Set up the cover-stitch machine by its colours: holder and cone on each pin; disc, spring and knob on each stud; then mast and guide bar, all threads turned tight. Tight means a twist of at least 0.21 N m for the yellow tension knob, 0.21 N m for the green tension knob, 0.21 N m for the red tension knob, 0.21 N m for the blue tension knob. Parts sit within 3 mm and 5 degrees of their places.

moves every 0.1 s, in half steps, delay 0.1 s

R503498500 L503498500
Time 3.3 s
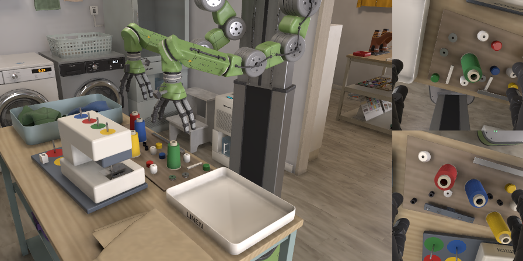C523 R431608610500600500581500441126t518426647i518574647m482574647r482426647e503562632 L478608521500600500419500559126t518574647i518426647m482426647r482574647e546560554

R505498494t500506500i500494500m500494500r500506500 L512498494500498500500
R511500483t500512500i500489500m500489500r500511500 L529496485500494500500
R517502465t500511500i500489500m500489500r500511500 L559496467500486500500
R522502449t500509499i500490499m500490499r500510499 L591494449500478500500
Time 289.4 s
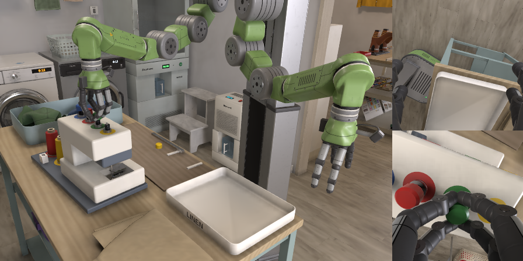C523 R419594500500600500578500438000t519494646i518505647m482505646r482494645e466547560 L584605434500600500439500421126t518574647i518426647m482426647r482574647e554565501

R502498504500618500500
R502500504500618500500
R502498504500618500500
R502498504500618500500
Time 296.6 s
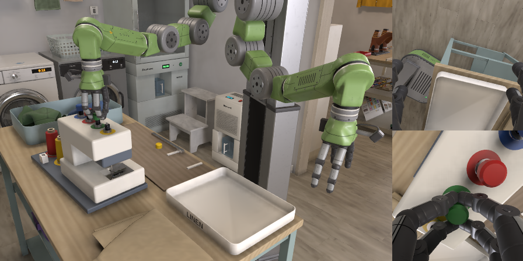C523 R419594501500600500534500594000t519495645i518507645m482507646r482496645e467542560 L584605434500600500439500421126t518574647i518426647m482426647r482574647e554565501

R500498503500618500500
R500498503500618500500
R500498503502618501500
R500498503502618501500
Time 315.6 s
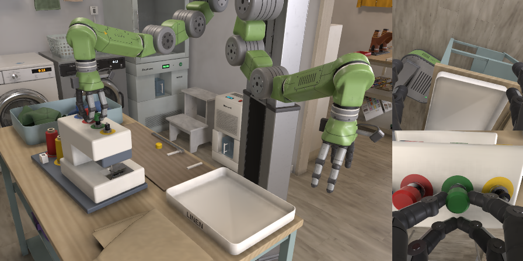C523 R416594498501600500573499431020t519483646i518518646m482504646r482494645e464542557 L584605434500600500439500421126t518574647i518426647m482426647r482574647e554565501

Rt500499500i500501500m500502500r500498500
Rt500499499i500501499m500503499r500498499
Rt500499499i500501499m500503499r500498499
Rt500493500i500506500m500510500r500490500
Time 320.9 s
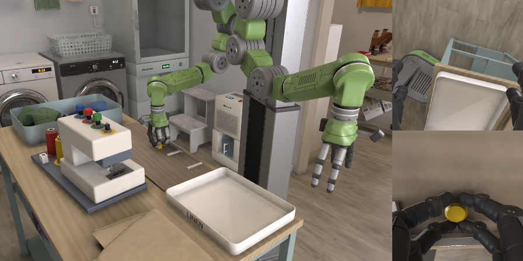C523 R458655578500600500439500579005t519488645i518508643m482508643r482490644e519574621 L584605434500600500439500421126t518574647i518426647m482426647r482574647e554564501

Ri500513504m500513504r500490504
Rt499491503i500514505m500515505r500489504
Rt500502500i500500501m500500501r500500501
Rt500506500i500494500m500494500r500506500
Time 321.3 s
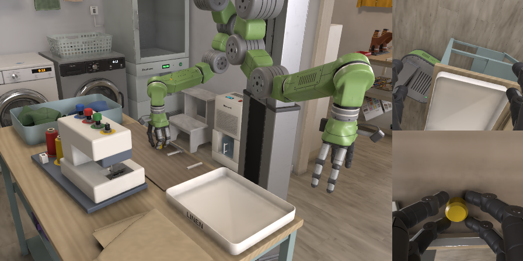C523 R458655578500600500439500579021t519482647i518519647m482519647r482482647e519573621 L584605434500600500439500421126t518574647i518426647m482426647r482574647e554564501

Rt500507499i500492499m500492499r500507499
Rt500506500i500493499m500493499r500507499
Rt500505500i500494500m500494500r500506500
Rt500505500i500494500m500495500r500505500
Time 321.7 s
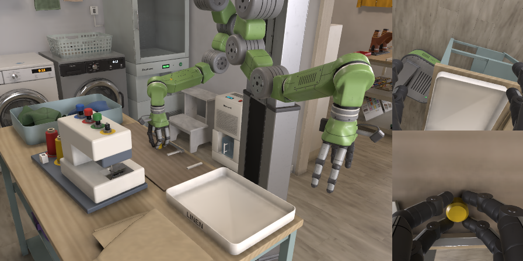C523 R458655578500600500439500579006t518490647i518511647m482512647r482489647e519573621 L584605434500600500439500421126t518574647i518426647m482426647r482574647e554564501

Rt500501500i500497500m500499500r500503500
Rt500503498i500495497m500495497r500506497
R500498503t500506497i500492495m500491495r500509495
R500488500m500492496r500508496
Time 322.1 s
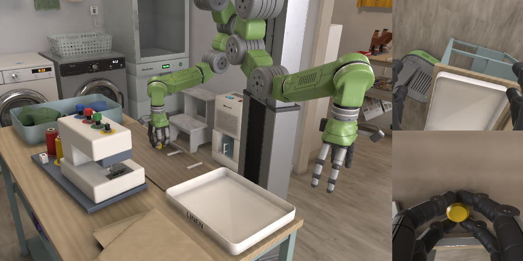C523 R458655578500600500439500579000t519492646i518508646m482509646r482492646e519573622 L584605434500600500439500421126t518574647i518426647m482426647r482574647e554564501

R499476494i500493497m500493497r500507497
R496464479500498500500
R494450459500496500500
R491432437500490500500
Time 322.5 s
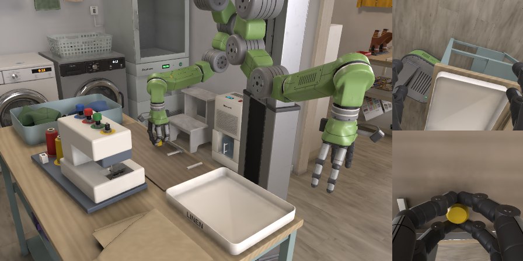C523 R458649575500600500438500579000t519494646i518507645m482507645r482493645e517572621 L584605434500600500439500421126t518574647i518426647m482426647r482574647e554564501

R486418421500484500500
R486412413498474499500
R486410411498468499500
R484408407501466498500
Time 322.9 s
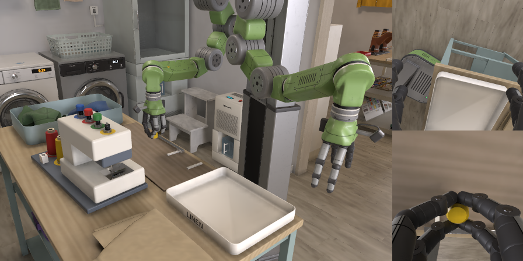C523 R455631557499600500427500568000t519494646i518507645m482507645r482494645e507567612 L584605434500600500439500421126t518574647i518426647m482426647r482574647e554564501

R481410407501464498500
R478412407498462499500
R474416406498462499500
R468420404498464499500
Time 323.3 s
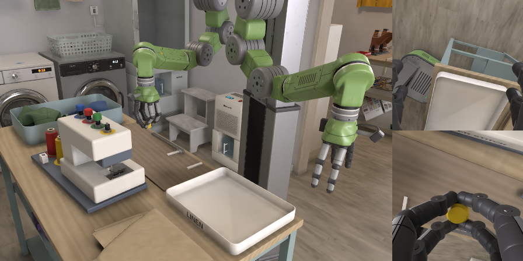C523 R452614539500600500413500548000t519494646i518507645m482507645r482494645e499560599 L584605434500600500439500421126t518574647i518426647m482426647r482574647e554564501

R462422405497464500500
R455426404499464502500
R452430402499464502500
R448438404497470500500
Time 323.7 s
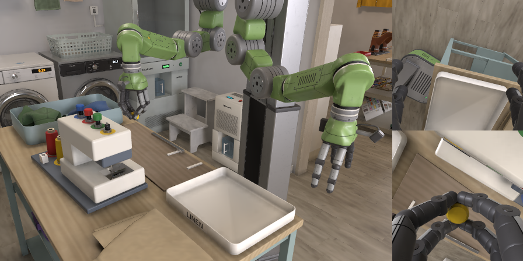C523 R444598517500600501403500522000t519494646i518507645m482507645r482494645e487547580 L584605434500600500439500421126t518574647i518426647m482426647r482574647e554564501

R446446407497476500500e442436412
R450466418497482500500e450452421 Le501500498
R457484431496490502500
R472506455496496502500
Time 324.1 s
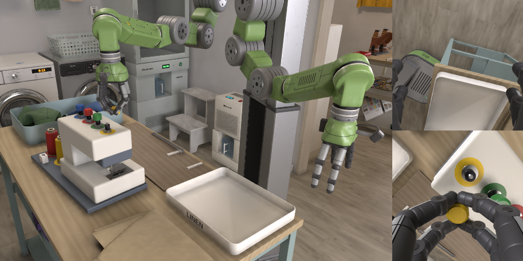C523 R432587494501600501400501502000t519494646i518507645m482507645r482494645e473530557 L584605433500600500439500421126t518574647i518426647m482426647r482574647e554564501

R486522479
R496520495
hold
hold
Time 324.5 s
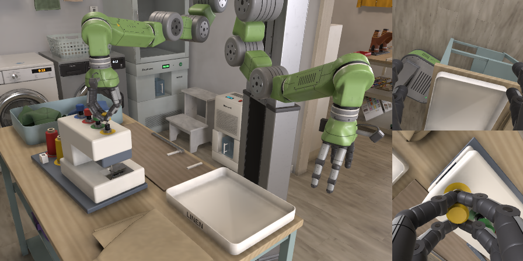C523 R429589489501600501400501501000t519494646i518507645m482507645r482494645e471530554 L584605434500600500439500421126t518574647i518426647m482426647r482574647e554564501

R500500503499500502500
R500502503
R500508503
R503514502
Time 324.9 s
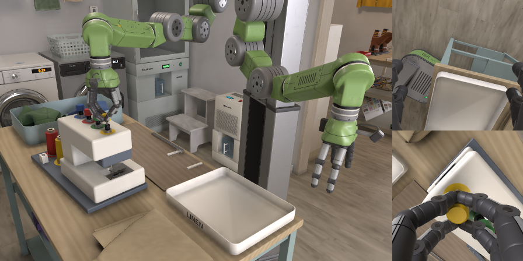C523 R429590489500600500400500501000t519494646i518507645m482507645r482494645e471531554 L584605434500600500439500421126t518574647i518426647m482426647r482574647e554564501

R502514504
R502512504500504500500
R502508504500534500500m500494498
R502502501500570500500
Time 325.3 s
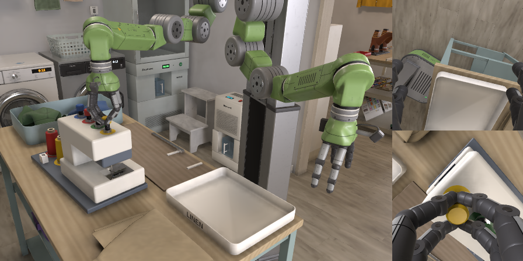C523 R429593490500600500400500506000t519495645i518505645m482506645r482495645e471533554 L584605434500600500439500421126t518574647i518426647m482426647r482574647e554564501

R502500501500598500500
R502500501500612500500
R502500501499616502500
R502500501499618502500
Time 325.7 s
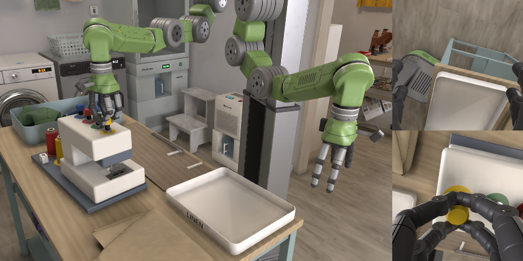C523 R429593490500600500431500572000t519495645i518504644m482506645r482495645e471537554 L584605434500600500439500421126t518574647i518426647m482426647r482574647e554564501

R500500500500618500500
R500500500500618500500
R499500502500618500500
R499500502500618500500
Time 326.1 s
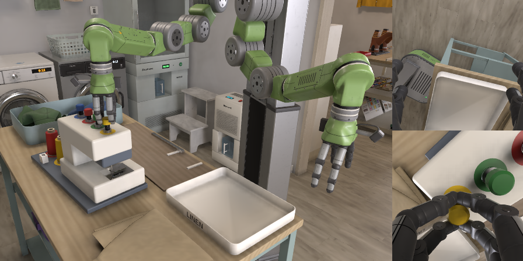C523 R429593489500600500501500600000t519495645i518504645m482506645r482496644e471539554 L584605434500600500439500421126t518574647i518426647m482426647r482574647e554564501

R499500502500618500500
R500500503499618502500
R500500503499618502500
R500500503500618500500
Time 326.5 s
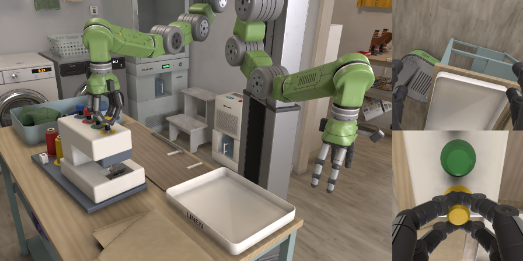C523 R429593489499600500585500553000t519495645i518505645m482506645r482496644e471542554 L584605434500600500439500421126t518574647i518426647m482426647r482574647e554564501

R499500502500618500500
R502500501500618500500
R502500501498618499500
R499500502498618499500
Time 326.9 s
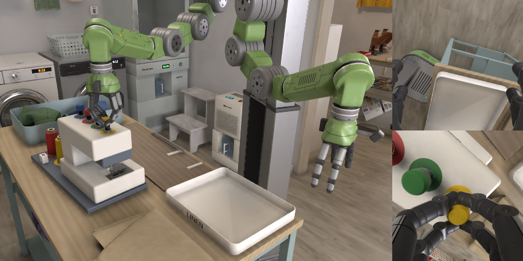C523 R429593490500600500597500478000t519495645i518504644m482506645r482496644e471543553 L584605434500600500439500421126t518574647i518426647m482426647r482574647e554564501

R499500502500616500500
R500500503500616500500
R500500503500618500500
R500500503500620500500
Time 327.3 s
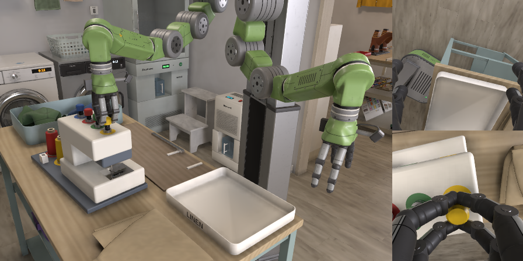C523 R429593490500600500534500406000t519495645i518504644m482505645r482496644e470545553 L584605434500600500439500421126t518574647i518426647m482426647r482574647e554564501

R500500503500618500500
R500500503500616500500
R500500503500618500500
R500500503500616500500
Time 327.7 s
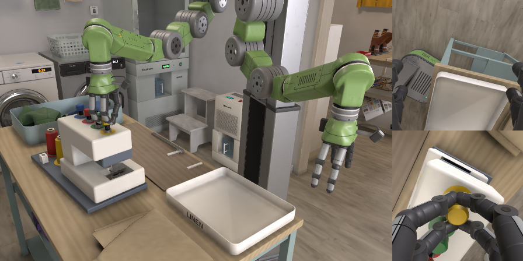C523 R429594490500600500458500409000t519495645i518504644m482505645r482496644e470545553 L584605434500600500439500421126t518574647i518426647m482426647r482574647e554564501

R502500501499608502500
R502500501499592502500
R502500501500556500500
R502500501500522500500
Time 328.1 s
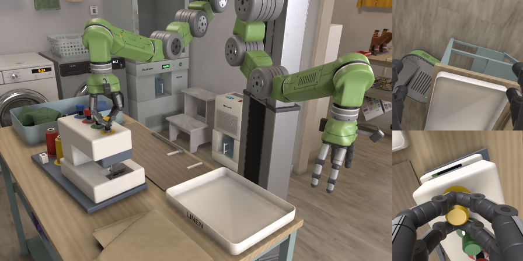C523 R429594490500600500406500467000t519495645i518503644m482505645r482496645e470546553 L584605434500600500439500421126t518574647i518426647m482426647r482574647e554564501

hold
hold
R500496503
R500492503t499501499i500500499m500498499r500501499
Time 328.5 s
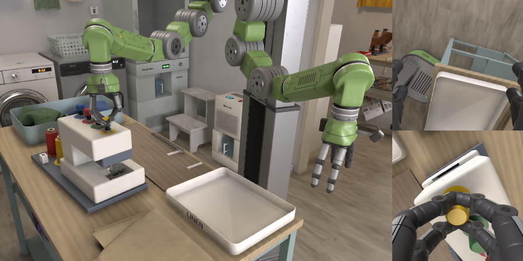C523 R429593490500600500403500476000t519495645i518503644m482505645r482496645e470546553 L584605434500600500439500421126t518574647i518426647m482426647r482574647e554564501

R500492503t499495501i500506502m500504501r500495501
R502492501500492500500t499491501i500510502m500509502r500491502
R503492502498460499500t500491501i500511502m500510502r500490502
R503496502498424499500t500494501r500492501
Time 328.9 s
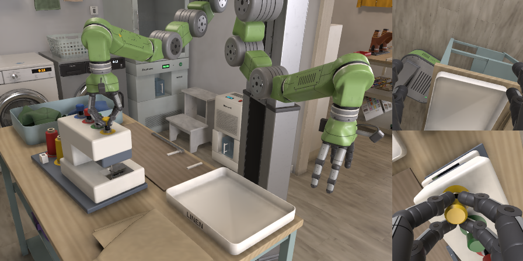C523 R429593489501600500407500464010t518486646i518512646m482512647r482488646e470545553 L584605434500600500439500421126t518574647i518426647m482426647r482574647e554564501

R502500504500400500500t500498500m500503500r500495500
R502500504500388500500i500501500r500499500
R502500504500382500500t500501500
R500500503500382500500r500501500
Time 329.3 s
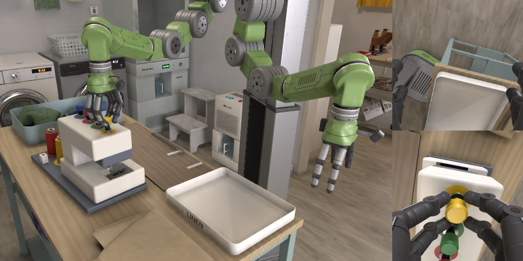C523 R429593489501600500452500412015t518485646i518515646m482515647r482484647e470545553 L584605434500600500439500421126t518574647i518426647m482426647r482574647e554564501

R500498503500382500500r500501500
R502498504500382500500
R502498504499382502500
R503498502500382500500
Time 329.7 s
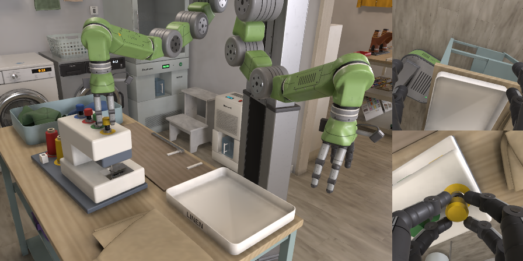C523 R429593489500600500549500413014t518485647i518515646m482515647r482485647e470544553 L584605434500600500439500421126t518574647i518426647m482426647r482574647e554564501

R503496502500384500500
R502498504500384500500
R502500504500382500500
R502498504500382500500
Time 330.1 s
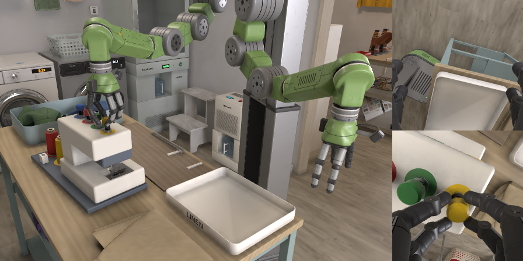C523 R429593489500600500599500483014t518485647i518515646m482515647r482485647e471542553 L584605434500600500439500421126t518574647i518426647m482426647r482574647e554564501

R502498504500384500500
R502498504500384500500
R503498502500382500500
R503498502500382500500
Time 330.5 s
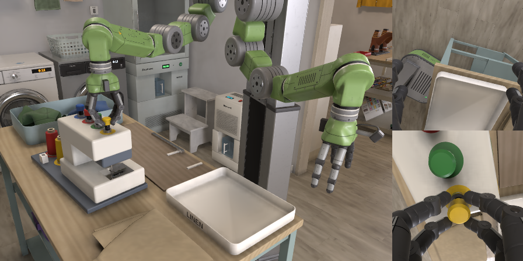C523 R429593489500600501576500566014t518485647i518515646m482515647r482485647e471540553 L584605434500600500439500421126t518574647i518426647m482426647r482574647e554564501

R502498504499382502500
R502498504500384500500
R502498504500382500500
R502498504498382499500e502490501
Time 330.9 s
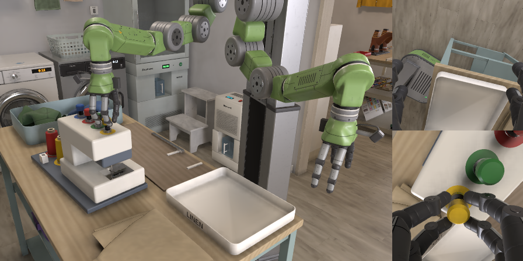C523 R429593489500600501508499600014t518485647i518515646m482515647r482485647e471538554 L584605434500600500439500421126t518574647i518426647m482426647r482574647e554564501

R500498503500382500500
R500498503500384500500
R502498504500384500500
R502498504500384500500
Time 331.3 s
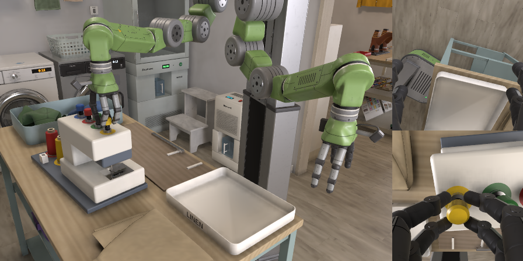C523 R429593489500600500428500569014t518485647i518515646m482515647r482485647e471535554 L584605434500600500439500421126t518574647i518426647m482426647r482574647e554564501

R502498504498392499500
R502498504498408499500
R502498504500444500500
hold
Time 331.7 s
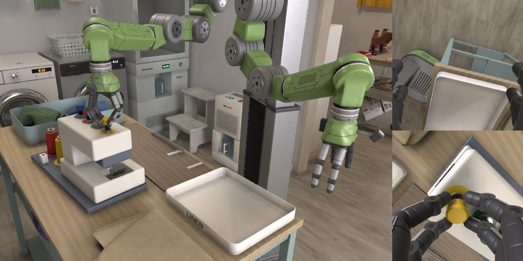C523 R429593490500600500400500502014t518485647i518515646m482515647r482485647e471531555 L584605434500600500439500421126t518574647i518426647m482426647r482574647e554564501

hold
hold
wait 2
R504498505
hold
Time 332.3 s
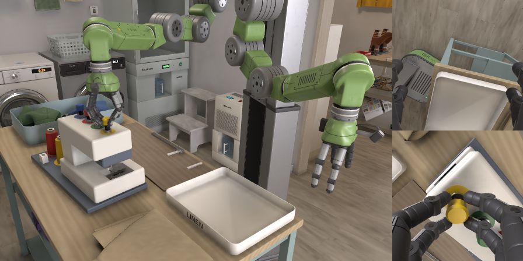C523 R429593490500600500400500499014t518485647i518515646m482515647r482485647e471531554 L584605434500600500439500421126t518574647i518426647m482426647r482574647e554564501

R502498504
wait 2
Rt500505500i500496500m500495500r500505500
hold
Rt500505500i500496500m500495500r500505500
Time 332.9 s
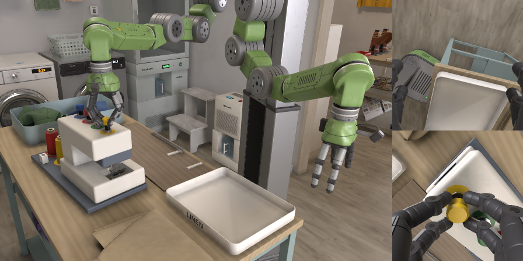C523 R429593490500600500400500499008t518489647i518513646m482512647r482488647e471531555 L584605434500600500439500421126t518574647i518426647m482426647r482574647e554564501

Rt500505500i500495500m500495500r500505500
Rt500505500m500495500r500505500
Rt500500499i500499500m500497500r500501500
Rt500505497i500494497m500493497r500506497
Rt500509495i500488494m500488493r500512493
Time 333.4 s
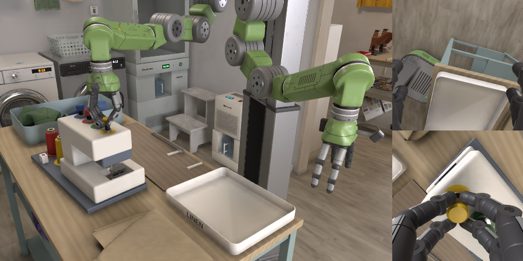C523 R429593490500600500400500499002t519491647i518510647m482508647r482491647e471531555 L584605434500600500439500421126t518574647i518426647m482426647r482574647e554564501

Rt500509496i500489495m500489494r500512494
hold
R502496504499518502500
R502496504499550502500
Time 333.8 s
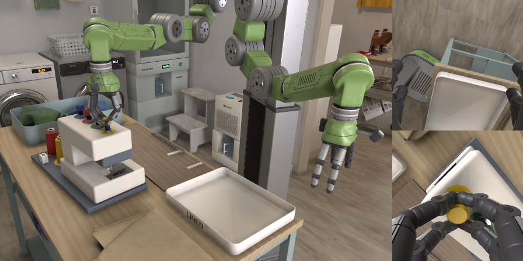C523 R429593490500600500400500501000t519494646i518507645m482507646r482494645e471531555 L584605434500600500439500421126t518574647i518426647m482426647r482574647e554564501

R500498503500582500500
R500498503500604500500
R502498504500614500500t500508497i500491496m500489495r500510496
R502498504500618500500t500509496i500489495m500487494r500512495
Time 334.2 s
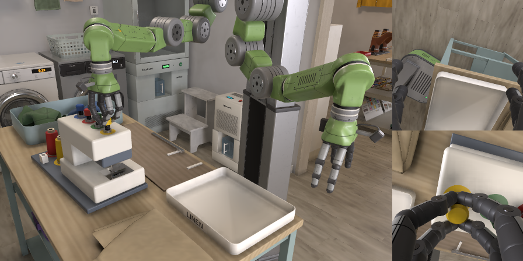C523 R429593490500600500421500561000t519494646i518507645m482507646r482494645e471534555 L584605434500600500439500421126t518574647i518426647m482426647r482574647e554564501

R500498503500618500500t499510495i500487494m500486493r500513494
R500498503500616500500
R502498504499618502500m500485493
R502498504499618502500
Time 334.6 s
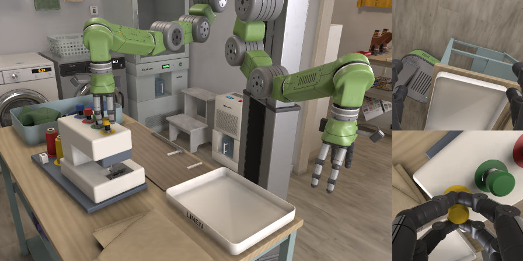C523 R429593490500600500509500600000t519494646i518506645m482506645r482495645e471539554 L584605434500600500439500421126t518574647i518426647m482426647r482574647e554564501

R502498504500618500500
R500498503500618500500
R500498503500618500500
R502496504500618500500r500513494
